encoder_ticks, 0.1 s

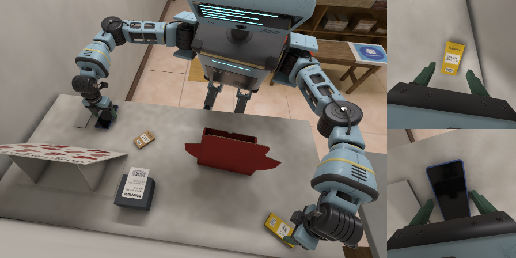R joints 137 76 -114 89 -86 79 -1, 489 -531 22, 1 1 -100, -24 97 1, 90. L joints 133 28 -111 38 -72 87 -103, 690 374 95, 0 0 -100, 94 -34 0, 74. Torso joints 317. Base. Camera 845 69 770, -50 -18 -85, -35 94 1
3604,2912,752,3065,1068,2948,2031,90,3556,2370,785,2478,1230,3038,881,74,317,0,0,2048

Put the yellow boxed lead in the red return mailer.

3600,2914,751,3066,1066,2943,2032,90,3557,2371,785,2479,1230,3038,882,74,317,0,0,2048
